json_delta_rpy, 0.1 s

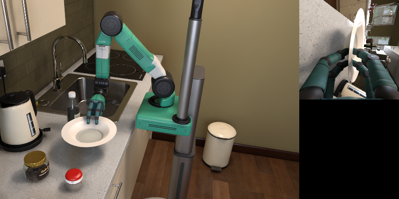R 331 294 266, -12 91 -39, -5 39 92, 0, tips 19 -5 145, 18 9 147, -18 9 148, -18 -6 146. Camera -58 1290 953, 12 -88 -47, -98 -17 7

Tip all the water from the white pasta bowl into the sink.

{}
